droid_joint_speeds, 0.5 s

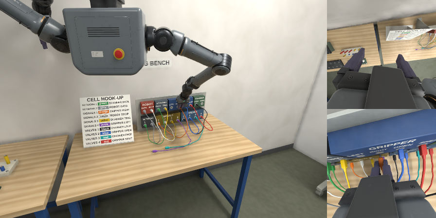R joints 8 71 -47 105 -24 -21 72, 433 -373 210, 49 18 -85, 34 -94 0, 13. L joints 38 137 -12 135 -77 47 123, 243 438 685, 10 -1 -99, 2 -100 2, 94. Torso joints 702. Base. Camera -850 -263 714, 93 2 -38, 2 -100 0

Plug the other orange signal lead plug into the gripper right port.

[0.10, -0.10, 0.02, -0.08, -0.11, -0.02, -0.01, 1.00, -0.01, 0.00, 0.00, -0.01, 0.00, 0.00, 0.00, 0.00, 0.000, 0.000, 0.000, -0.002]
